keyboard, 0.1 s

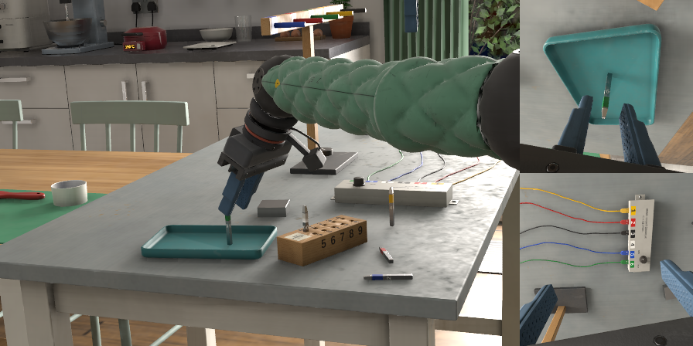R 268 101 1547, 0 100 0, -20 0 -98, 110. L -59 334 1244, -40 87 29, -59 0 -81, 30. Camera 407, -1 23 97, 100 6 0

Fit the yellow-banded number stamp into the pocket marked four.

L> d16 r9 w2 q1
